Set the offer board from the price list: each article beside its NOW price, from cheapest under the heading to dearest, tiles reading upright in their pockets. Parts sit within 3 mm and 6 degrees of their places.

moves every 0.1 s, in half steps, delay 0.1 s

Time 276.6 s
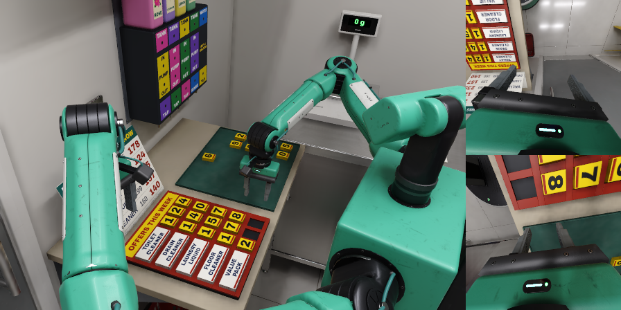C533 R525694492500600499406500534053e590615551 L444632388500600500448501415110e472609306

R522498607
R521500608
R521500608e572520514
R522500607e566516509
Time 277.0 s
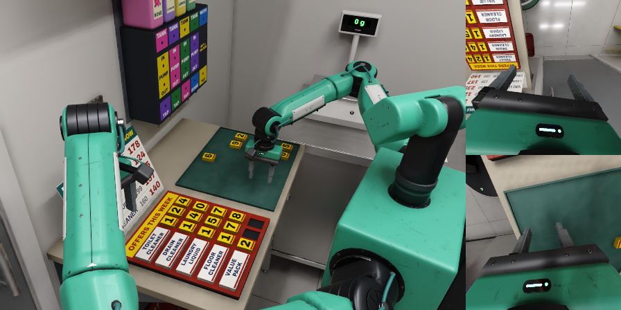C533 R530694514500600499406500534053e609620556 L444632388500600500448501415110e472609306

R521500606502500501500e558518506
R521502606e554520505
R521504608e548520503
R522504607e539518502
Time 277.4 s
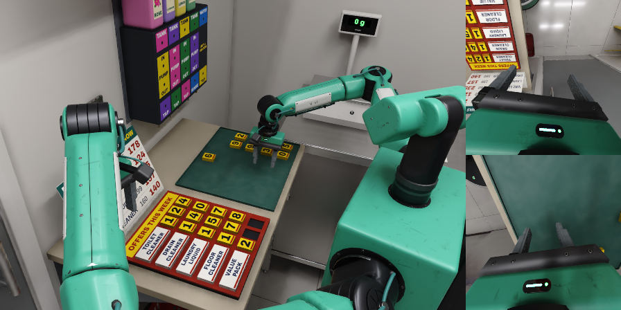C533 R535695537500600499406500534053e623624558 L444632388500600500448500415110e472609306

R522506607e530514500
R520506603e524516501
R518508596e514514501
R516508579503500500500
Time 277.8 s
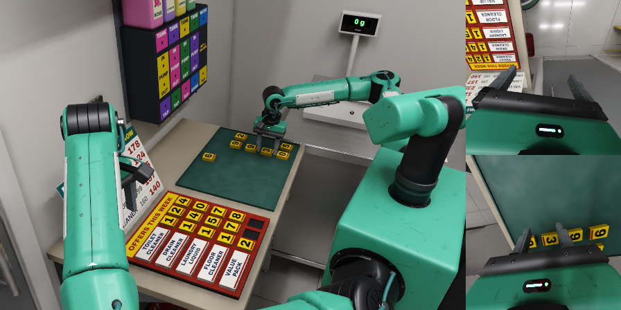C533 R539696559500600499406500534053e631627558 L444632388500600500448500415110e472609306

R512506557
R509504532
hold
R502498501
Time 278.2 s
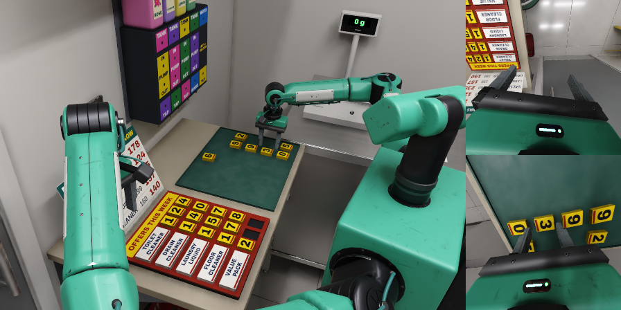C533 R542698570500600500406500533053e633629558 L444632388500600500448500415110e472609306

hold
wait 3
R501498496
hold
R500498497
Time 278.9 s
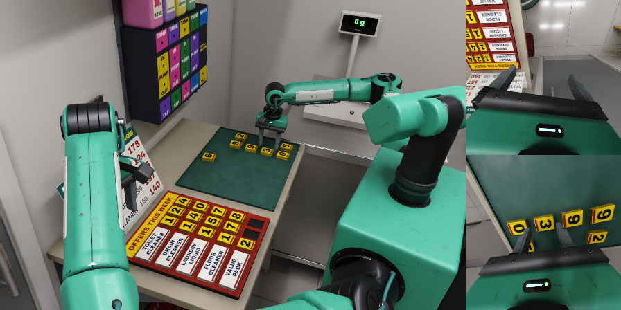C533 R542698570500600500406500534053e633629558 L444632388500600500448500415110e472609306

hold
hold
R500514497
R498530499500498500500
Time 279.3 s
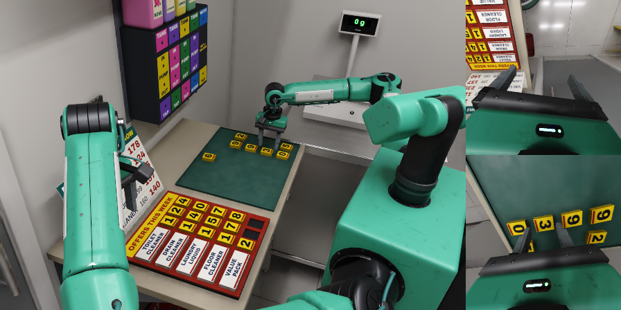C533 R541698569500600500406500534053e633629558 L444632388500600500448500415110e472609306

R498532499
R500520500
R501508498
hold
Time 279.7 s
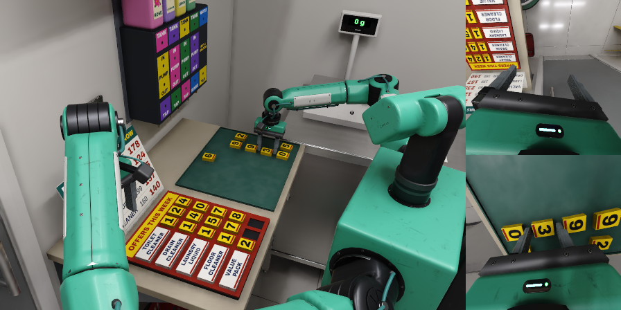C533 R541704570500600500405500533053e631631558 L444632388500600500448500415110e472609306

hold
R501498498500500500460
R501500498500500500460
R501500498500500500460
R501500498500500500490
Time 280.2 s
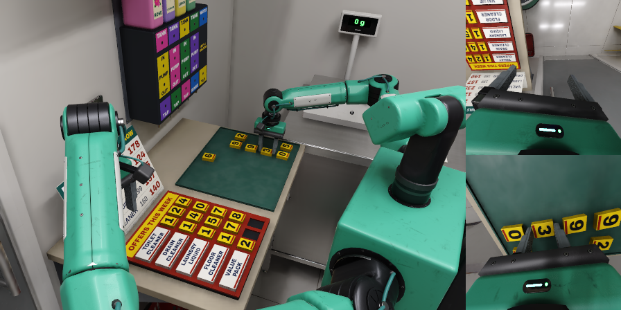C533 R541704570500600500405500533043e631631558 L444632388500600500448500415110e472609306

R501494498500500500490
R501474498500500500490
R500452493
R498454463e497480498
R492468431
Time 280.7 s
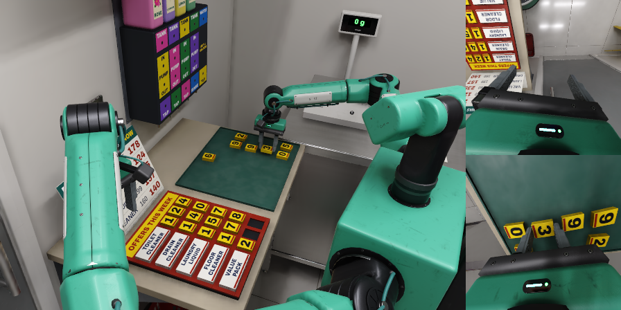C533 R541700569500600500405500533043e632630558 L444632388500600500448500415110e472609306

R485480406
R484486395
R482490391
R483492390e458480499
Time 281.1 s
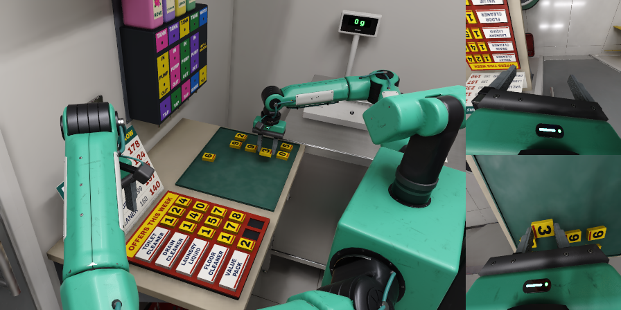C533 R538695552500600501405500533043e629627558 L444632388500600500448500415110e472609306

R484492391499502502500e452478497
R484494391e448478496
R484496391e438478493
R483498390e427480490
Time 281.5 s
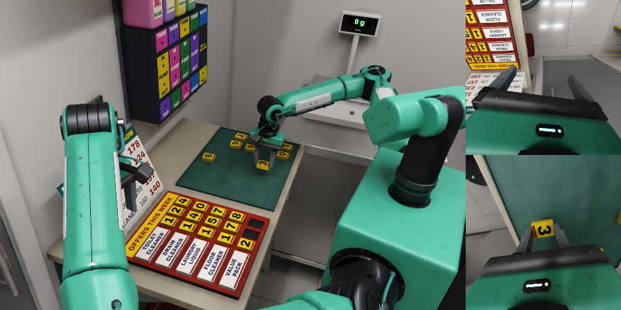C533 R533694529500600501406500534043e620622557 L444632388500600500448500415110e472609306

R484498391e424480488
R483500392e419480484
R483500392e414478478
R484502391498500499500e409482474
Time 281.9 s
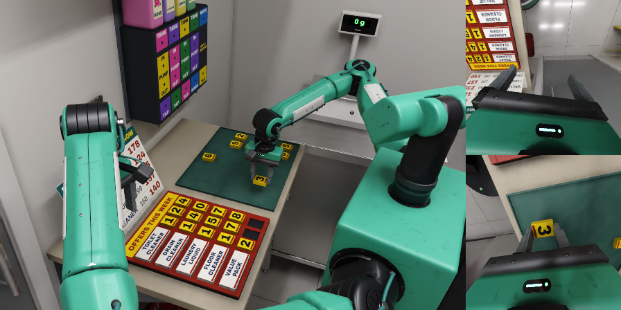C533 R529694507500600501406499534043e605617555 L444632388500600500448500415110e472609306

R484502391e406486469
R484504391e403486462
R483506392e402484454
R485508394
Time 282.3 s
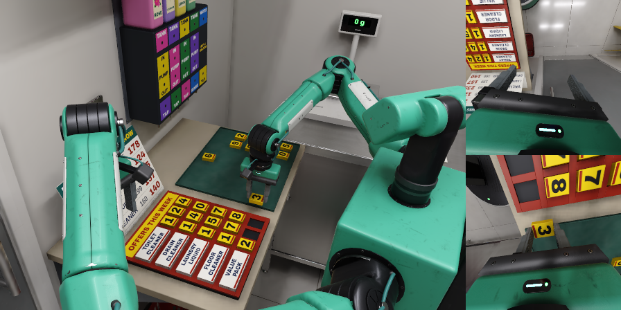C533 R525694484501600501406500534043e585614549 L444632388500600500448500415110e472609306

R486508399
R487510410
R492510431
R495508454
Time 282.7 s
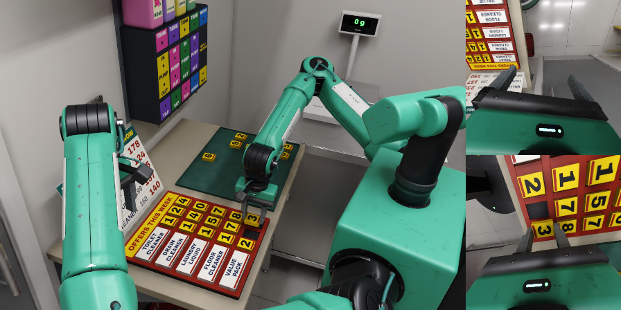C533 R521697463501600501406500534043e566612538 L444632388500600500448501415110e472609306

R500504477
hold
hold
hold
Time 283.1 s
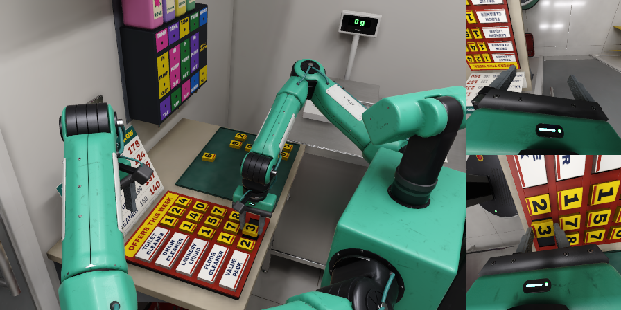C533 R519698457500600501406500534043e560612534 L444632388500600500448501415110e472609306

hold
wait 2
R503500502
hold
R503498502
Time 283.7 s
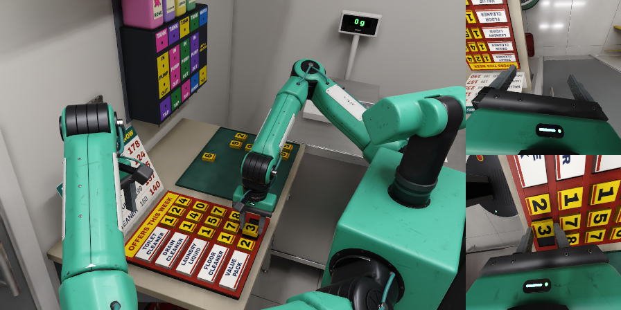C533 R519698457500600501406500534043e560613534 L444632388500600500448501415110e472609306

hold
hold
R504510501e497502498
R504520501
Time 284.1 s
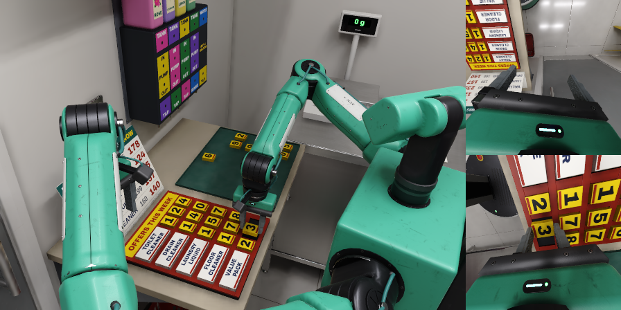C533 R519698457500600501406500534043e560613534 L444632388500600500448501415110e472609306

R504522501
R503518500
R503508500499502502500
R503502500
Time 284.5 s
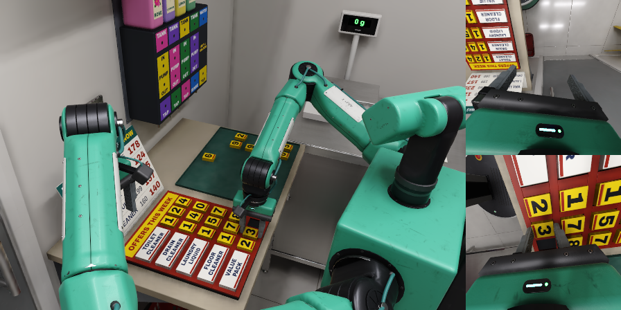C533 R520702457500600501406500534043e559614534 L444632388500600500448501415110e472609306

hold
hold
R502502501500500500510
R502502501500500500506
hold
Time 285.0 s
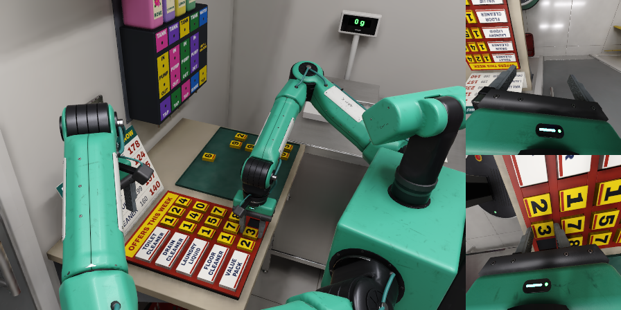C533 R520702457500600501406500534052e559614534 L444632388500600500448501415110e472609306

hold
R504486501
R504464501
R508456519499500502504
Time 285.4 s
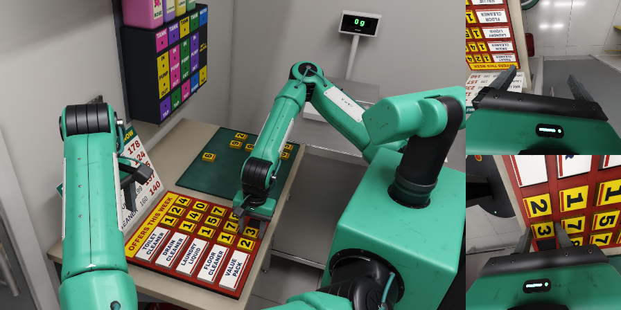C533 R520702457500600501406500535049e559614534 L444632388500600500448501415110e472609306

R519468552
R529484582500502500500e579498554
R534490601e594502558
R535492606500502500500e604510558
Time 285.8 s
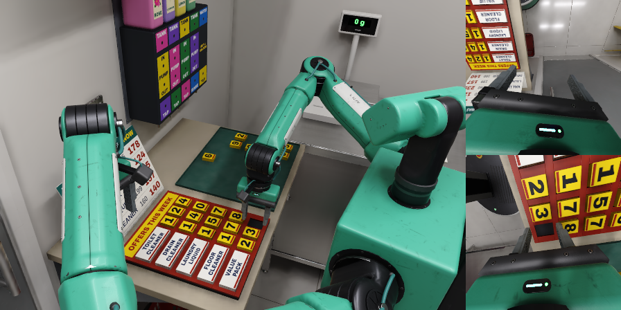C533 R523695466500600500406500535053e570612541 L444632388500600500448501415110e472609306

R535494606e609518554
R536494605500502500500e609520544
R536496605e608520536
R535498606503502500500
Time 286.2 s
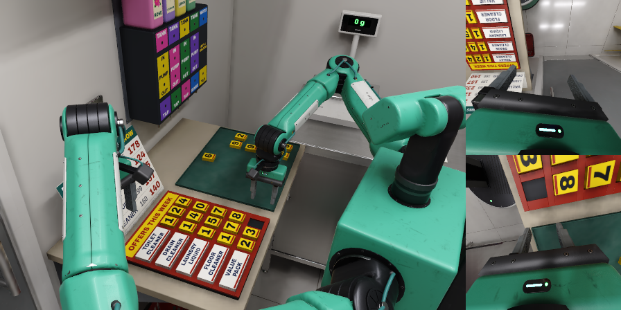C533 R530694488500600499407500536053e594614552 L444632388500600500448501415110e472609306

R535498606503502500500
R537498608
R537500608500502500500
R535500606500504500500e586524505
